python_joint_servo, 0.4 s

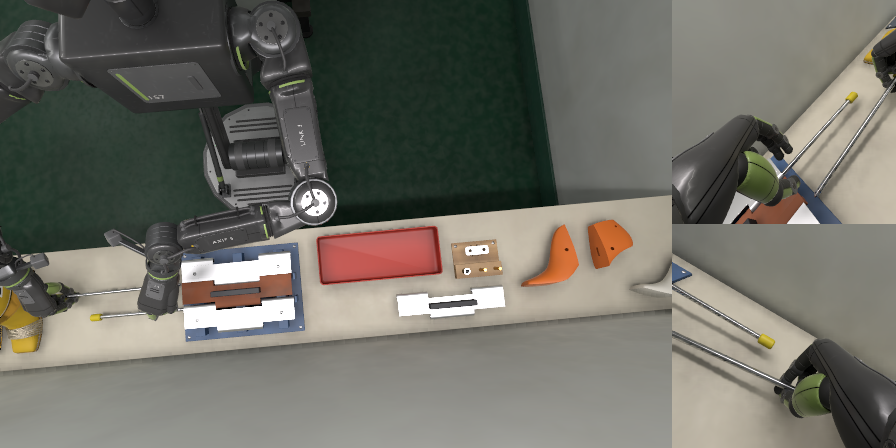R joints 26 66 -28 99 -115 55 -156, 504 -375 894, -1 18 -98, 100 1 0, 0, tips 8 45 121, 18 46 122, 7 44 66, -10 42 60, -22 40 55. L joints 75 10 -80 94 39 -69 65, 516 -119 972, 8 -18 -98, -91 38 -15, 29, tips 15 -25 124, 24 -69 125, 6 -68 125, -10 -40 66, -22 -39 59. Torso joints 431. Base. Camera 470 295 1861, -9 1 -100, 9 100 0
right.servo_j([0.460, 1.158, -0.496, 1.736, -2.012, 0.968, -2.720])
right.gripper.move(0.000)
right.move_thumb(0.008, 0.045, 0.121)
right.move_index(0.018, 0.046, 0.122)
right.move_middle(0.007, 0.044, 0.066)
right.move_ring(-0.010, 0.042, 0.060)
right.move_little(-0.022, 0.040, 0.055)
left.servo_j([1.304, 0.180, -1.391, 1.642, 0.681, -1.200, 1.135])
left.gripper.move(0.029)
left.move_thumb(0.015, -0.025, 0.124)
left.move_index(0.024, -0.069, 0.125)
left.move_middle(0.006, -0.068, 0.125)
left.move_ring(-0.010, -0.040, 0.066)
left.move_little(-0.022, -0.039, 0.059)
torso.move(0.431)
base.move(0.000, 0.000, 0.000)

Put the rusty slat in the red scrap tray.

right.servo_j([0.459, 1.160, -0.495, 1.734, -2.006, 0.966, -2.722])
right.move_thumb(0.017, 0.043, 0.123)
right.move_index(0.016, 0.052, 0.124)
right.move_middle(0.007, 0.044, 0.067)
right.move_little(-0.021, 0.041, 0.054)
left.servo_j([1.253, 0.396, -1.296, 1.781, 0.741, -1.246, 1.279])
left.move_little(-0.021, -0.039, 0.060)
